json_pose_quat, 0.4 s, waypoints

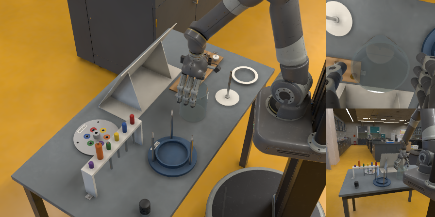R 418 -129 154, -1 0 -100, 26 97 0, 143, tips 0 -85 176, 30 82 178, 0 82 178, -30 82 178. Base. Camera 291 1197 1431, 13 -67 -73, -98 -19 0
{"arm": {"position": [0.418, -0.129, 0.154], "rotation": [0.004, -0.131, -0.991, -0.002], "gripper": 0.143, "thumb": [0.000, -0.085, 0.176], "index": [0.030, 0.082, 0.178], "middle": [0.000, 0.082, 0.178], "ring": [-0.030, 0.082, 0.178]}, "base": [0.000, 0.000, 0.000]}

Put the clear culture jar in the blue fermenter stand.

{"arm": {"position": [0.417, -0.130, 0.146], "rotation": [0.002, -0.131, -0.991, -0.001], "thumb": [0.000, -0.084, 0.176]}}
